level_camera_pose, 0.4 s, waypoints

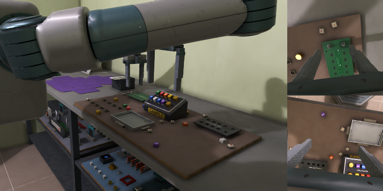R 74 187 809, 0 100 0, -61 0 79, 128. L -44 307 1297, 0 100 -1, 81 1 59, 76. Base. Camera 397, 1 28 96, 100 -3 0
R518547452500600500439500579128 L489577574500600499581501559076 B500500500

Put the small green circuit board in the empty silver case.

L490586575500600500579499562076
